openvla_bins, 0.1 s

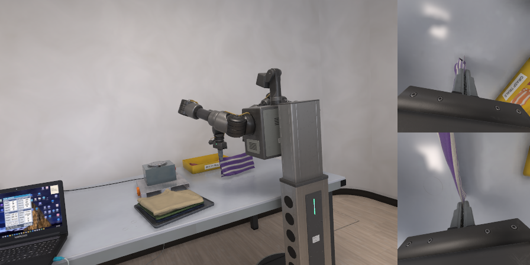R 390 142 1745, 10 98 14, -48 -8 87, 3. L 156 182 1622, 10 98 14, -48 -8 87, 3. Base. Camera 545, -11 -99 -12

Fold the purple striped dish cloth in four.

123 125 137 129 124 128 10 125 126 132 129 123 130 9 128 128 128
